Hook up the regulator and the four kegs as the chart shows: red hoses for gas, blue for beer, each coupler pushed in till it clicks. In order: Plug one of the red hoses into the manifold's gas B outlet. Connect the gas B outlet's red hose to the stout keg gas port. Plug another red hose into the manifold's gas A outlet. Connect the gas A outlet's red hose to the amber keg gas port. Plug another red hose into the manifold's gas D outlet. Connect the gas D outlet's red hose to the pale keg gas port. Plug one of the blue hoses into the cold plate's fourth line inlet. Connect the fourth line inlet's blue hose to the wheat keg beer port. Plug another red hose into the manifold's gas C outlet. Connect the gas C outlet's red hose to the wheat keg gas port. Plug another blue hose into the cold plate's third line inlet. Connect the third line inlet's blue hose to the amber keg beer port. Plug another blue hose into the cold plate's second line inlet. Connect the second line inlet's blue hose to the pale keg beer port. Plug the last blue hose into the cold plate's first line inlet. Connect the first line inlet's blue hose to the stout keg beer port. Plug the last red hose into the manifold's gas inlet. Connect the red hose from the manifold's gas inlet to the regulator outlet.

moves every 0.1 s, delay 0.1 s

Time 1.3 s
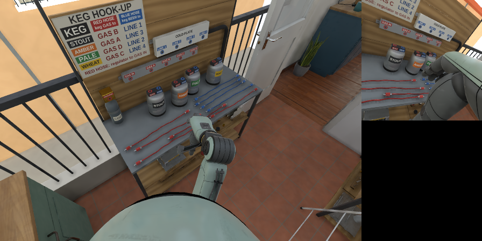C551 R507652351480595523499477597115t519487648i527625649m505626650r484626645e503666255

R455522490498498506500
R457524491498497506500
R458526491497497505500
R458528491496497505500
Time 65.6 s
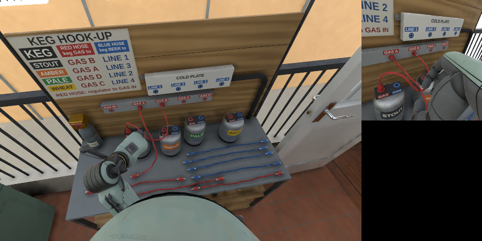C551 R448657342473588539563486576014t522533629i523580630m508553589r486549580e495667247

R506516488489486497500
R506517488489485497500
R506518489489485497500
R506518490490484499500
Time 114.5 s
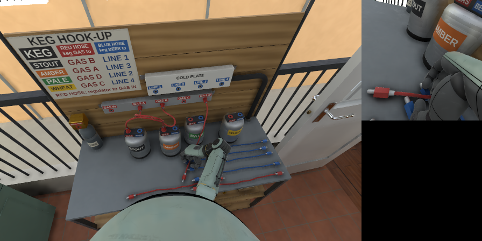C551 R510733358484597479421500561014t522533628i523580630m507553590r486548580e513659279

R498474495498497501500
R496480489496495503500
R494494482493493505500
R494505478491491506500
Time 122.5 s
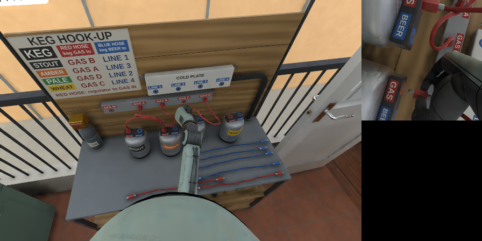C551 R513678407551543575418497558005t522538629i524571630m508554576r486552567e501665264

R500508500
R500505500500500501500
R500506499i501494497
R501506499500499501500t501508497i501493497
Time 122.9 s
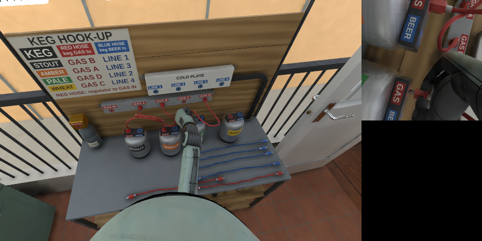C551 R513681407551543575418496558005t521539629i524572630m508554576r486552567e501665264

R501506500t502509496i502491496
Rt502510496i502490496
Rt503511495i502489495
R501505500t503513495i502488495
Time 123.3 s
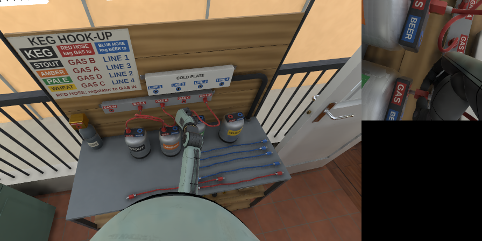C551 R513681407550543575418495557005t520539628i525571630m508554576r486552567e501665264

hold
hold
R501500500
R500495501498501499500
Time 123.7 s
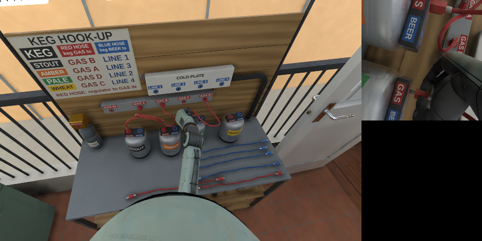C551 R514681407550543575418495557004t521539629i525571630m508554576r486552567e501665264

R500491501
R500490501500500499500t502509496i501492496
R499494500t501505497i500495497
hold
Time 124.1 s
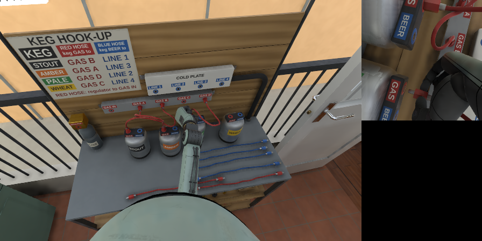C551 R514678407551543574418497558004t522539629i524571630m508554576r486552567e501664264

hold
hold
R500504499496500501500
R499508498493500502500
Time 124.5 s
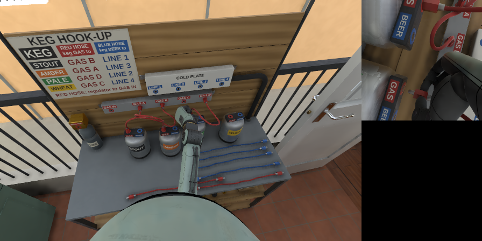C551 R513678407551544574418498558005t522539629i524571630m508554576r486552567e501664264

R499508499495500502500t501506497i501494497
R500507499t501506498i501495498
R501506499500500501500
R501505499501500502500
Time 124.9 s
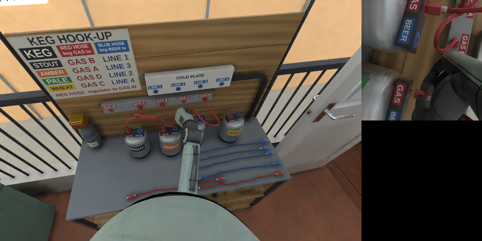C551 R513681406550549571418499558005t522539629i524571630m508554576r486552567e501664266

Rt501507497i501493497
R500503500t501508497i501492496
Rt502509496i502491495
R501502500t502510496i502490495
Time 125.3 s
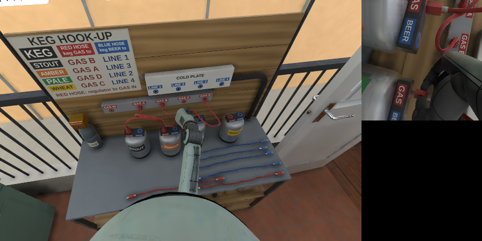C551 R513682406549549572418497558004t521539629i524571630m508554576r486552567e501664266

Rt502512495i502489494
Ri502488494
hold
R500503499t503517492i504484491r500499501
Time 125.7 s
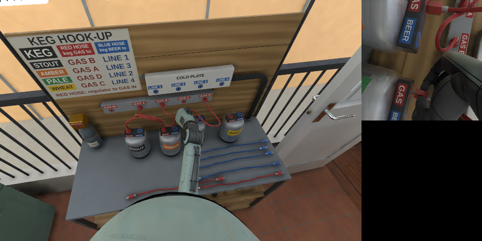C551 R513682406549549572418497558004t522539629i524571630m508554576r486552567e501664266

R500506499502500499500t503520490i504481489
R500509499502500498500t503520489i503480487
R501510497t503521488i498479487
R501509499500499500500r500501500
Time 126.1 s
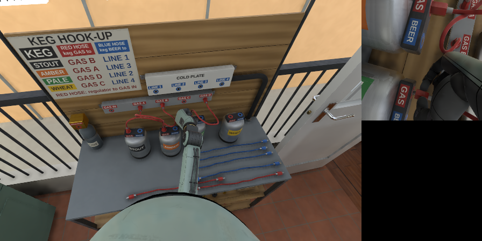C551 R513683406550547573418497558004t519540629i524571630m508554576r486551568e501665265

R501510500500499501500
R501511499
R501511498
R501509499
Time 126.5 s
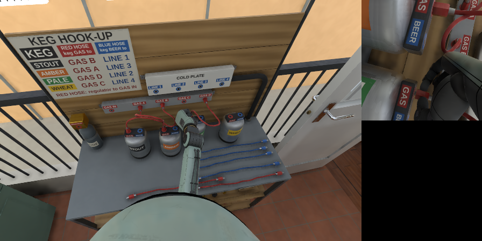C551 R513684407549546574418495557004t518540629i525572630m508554576r486552568e501665264

R501506499
R501501499499500499500
R501498500
R501497500499500499500
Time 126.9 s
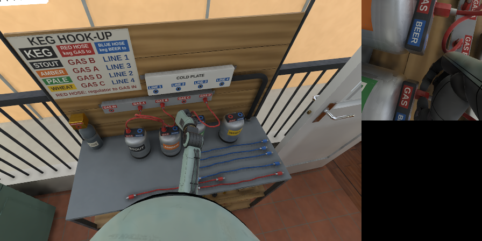C551 R513684406549547573418496557004t519540629i526572631m508554576r486552568e501665264

hold
hold
R500500499501500499500
R500503499502500497500
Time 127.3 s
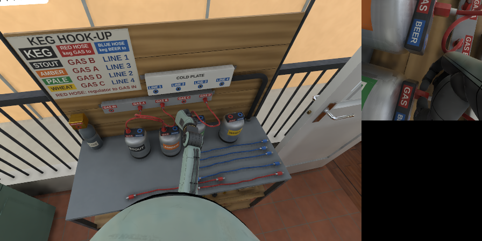C551 R513684406549547573418497557004t519540629i526572631m508554576r486552568e501665264

R500507499
R500509499499500498500
R501509499
hold
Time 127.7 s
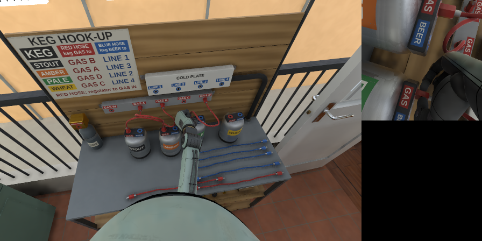C551 R513685406551544574418498557004t519540629i526572630m508554576r486552568e501665264

R501506499
R501503499
R500501500499500501500
R500498500
hold
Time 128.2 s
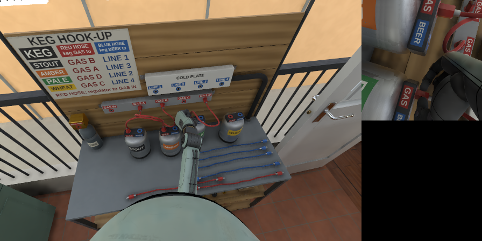C551 R513684406551545574418498558004t519540629i526572631m508554576r486552568e501665263

hold
Rt505520489i502481489m500500501r500499501
Rt504510494i500491495m500499506r500498505
Rt503498500i499503499m500499510r500499507
Rt503493501i498508500m499501509r501497509
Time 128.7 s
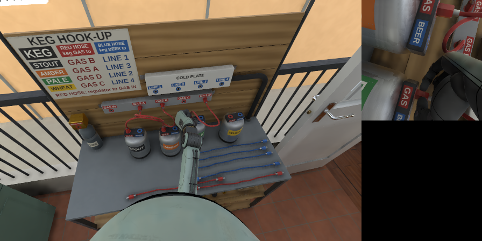C551 R513684406551545574418498557004t519540629i526571631m508553578r486551569e501665263

Rt503492501i498510500m499500507r500498508
R499500500500500500500t502494500i498509501m500500505
Rt500498499i498505500m500499503r500500502
Rt500501499
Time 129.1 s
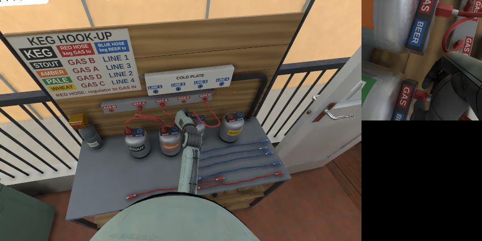C551 R513684406551545574418498557015t523532630i523581630m508553588r486548579e501665263

Rt499501499i499500500
hold
Ri500498500
hold
R497499495i500498500
R491496486i500498500
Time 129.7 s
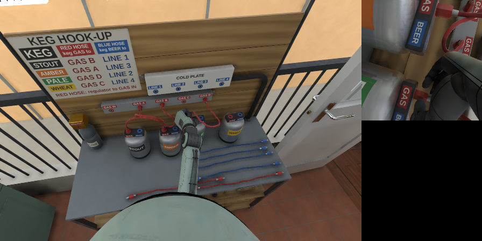C551 R513684406551545574418498557015t522533628i523581630m508553590r487548580e500665263

R486490477i500498500
R484482471
R486478465499500501500i500499500
R491476462498501503500
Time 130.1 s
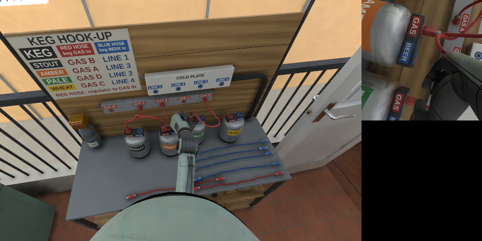C551 R507678395550545574418498557014t522533628i523580631m508552589r487548580e499666255

R496479461495503506500
R501488462491504511500
R504495466489505514500
R506500470488505514500
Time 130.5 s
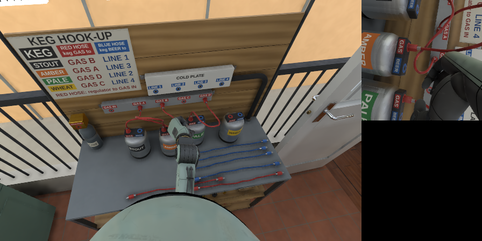C551 R505671377547558567421493561014t522533628i523579631m508552589r487548580e498667243

R507502471488505514500
R507502471488506515500
R507502471488506515500
R507502471488505514500
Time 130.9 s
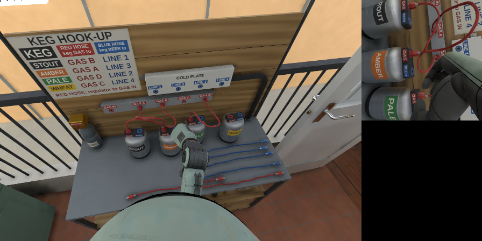C551 R508672363536578552428488569014t522533628i523579631m508552589r487548580e498667240

R508503472488505514500
R508505474488505515500
R509508476488505515500
R510512478488505514500
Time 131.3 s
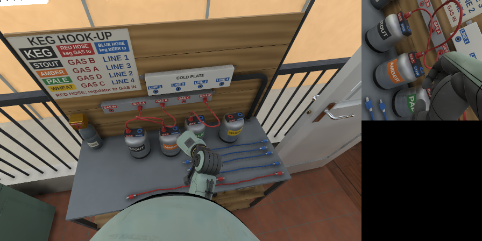C551 R510675350520591535436485576014t522533628i523579631m508552589r487548580e497667239

R511516482487506514500
R511520486487506515500
R512526490488505515500
R513532493488505514500
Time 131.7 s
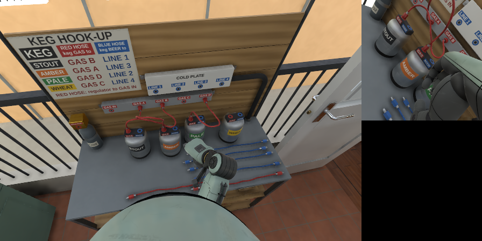C551 R514683341501599517446486583014t522533628i523579631m508552589r487548580e497667241

R514535496488505514500
R515536498489505514500
R514537501489505514500
R513537505489505514500
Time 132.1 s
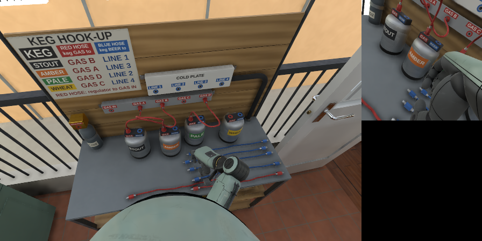C551 R519699339479598500455491589014t522533628i523579631m508552589r487548580e500667246

R510533513489505513500
R506526526490504511500
R503524533492504510500
R501527531494503507500
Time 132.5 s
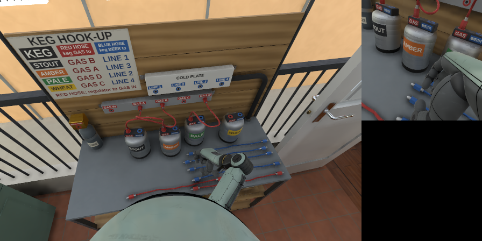C551 R522712347459590486462497593014t522533628i523579631m508552589r487548580e508665257

R499530525496502504500
R499528513499502502500
R499521504
R500510500
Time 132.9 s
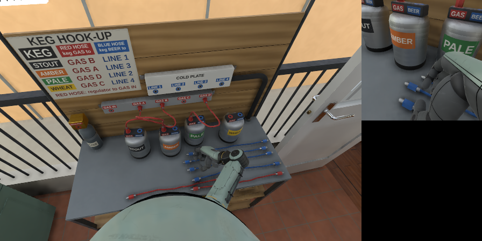C551 R521725355452586482465500594014t522533628i523579631m508552589r487548580e516662269

R500502500
hold
hold
R495504498t500502500i500497500
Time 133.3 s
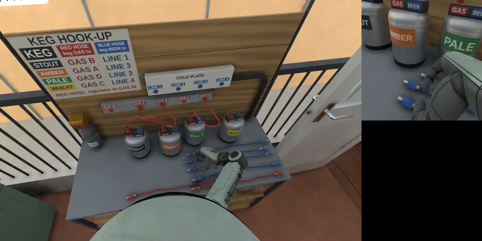C551 R521726355453587483465500594014t522533628i523579631m508552589r487548580e515662269

R490507496t500506500i501494500
R489508495t500509500
R489508495t500509500i500495500
R490508496i500495500
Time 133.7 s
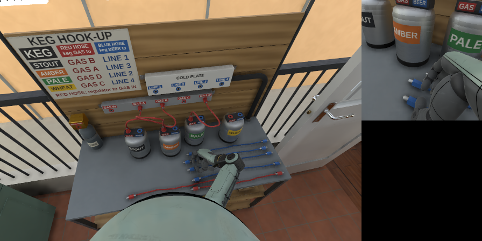C551 R518729354453587483465500594005t522540629i524574631m508552589r487548580e514663267

R492508497t500498500
R494509498t500498500
R497509498t500501500
R499509499t501503498i501496498m500500499r500500499
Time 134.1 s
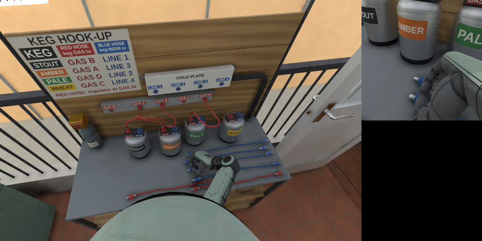C551 R514733352453587483465500594001t522541629i524570631m508552589r487548580e512663265

R499508499t500501500i500499500m500500501r499500500
R493504496t500501499i500498499m501500500r499500500
R486503491t500506498i501495498m500500498r500500498
R482503488t500508497i501493497m500499496r501500496
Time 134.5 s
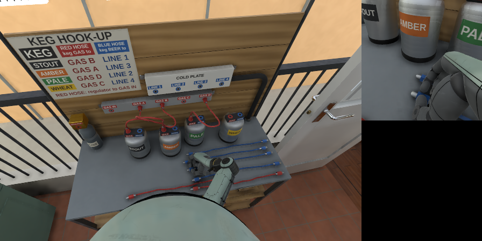C551 R512735351453587483465500594000t522542628i524570630m508552589r486548579e511664265

R481503487t501508497
R482503488m500500496r500500496
R484503490m500500496r500500497
R490503494
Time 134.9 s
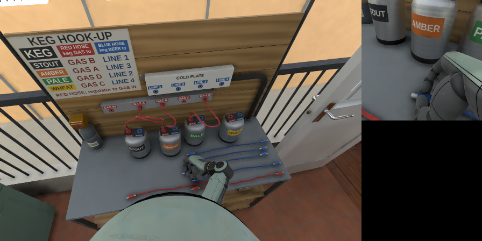C551 R505735347453587483465500594000t522542628i524570631m508552584r487548575e506665258

Rm500500497r500501498
hold
hold
R503498500499499500500t501503499i501496499
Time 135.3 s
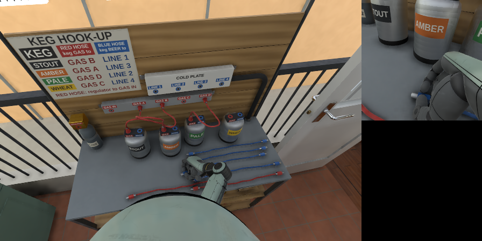C551 R504735346453587483465499594000t522542628i524570630m508552581r487549572e505666256

R507494501t500500499i500500501m500500501r500499501
R509490503500500500500t500499500i500501500
R510488503t499494501i499507500m500500503r500499503
R510489503t500492501i499508500m500500506r500500505
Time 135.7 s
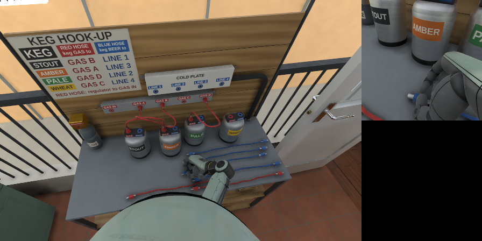C551 R507732347453587483465500594000t522543627i524570631m508552582r487549573e506665257

R509489503t500491501i499509500m500500506r500500505
R509490503m500501505r500500504
R508491503
R505495502
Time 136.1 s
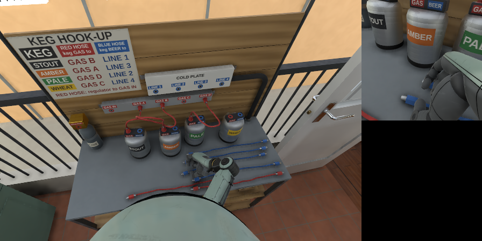C551 R511727348453587483465500594013t522534629i523579630m508552588r487548579e508665259

Rm500500501r500500501
hold
R499500500
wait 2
R494506498500504502500
